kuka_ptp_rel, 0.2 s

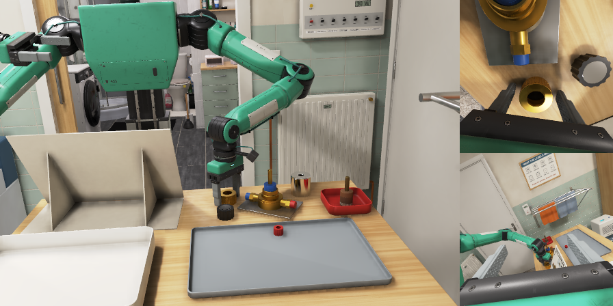R joints 41 39 -19 112 -66 60 -24, 559 -124 473, 13 99 -7, 96 -14 -23, 110. L joints 49 51 -74 102 -118 78 95, 526 285 17, 1 0 -100, 71 -71 1, 74. Torso joints 769. Base. Camera 1676 222 551, -94 6 -32, 8 100 -4

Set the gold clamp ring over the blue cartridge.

L: PTP_REL {A1 -0.01, A2 0.05, A3 -0.01, A4 0.02, A5 0.06, A6 0.03, A7 -0.06}
L: GRIP(33.7)
